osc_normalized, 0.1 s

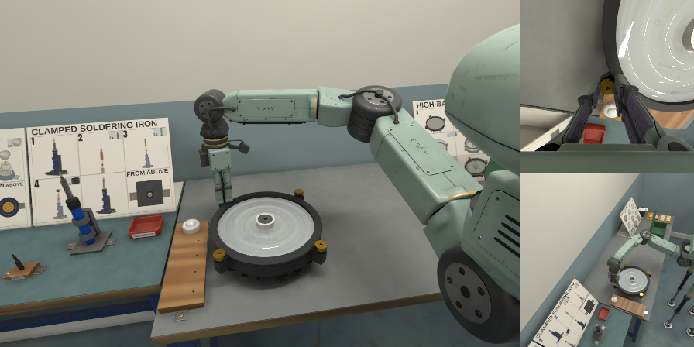R 685 355 100, 0 0 -100, -98 -19 0, 24. Base. Camera 51 324 493, 88 -11 -47, -14 -99 -4

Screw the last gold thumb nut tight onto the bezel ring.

[0.002, -0.001, -0.001, 0.000, 0.000, -0.020, 0.70, 0.000, 0.000, 0.000]
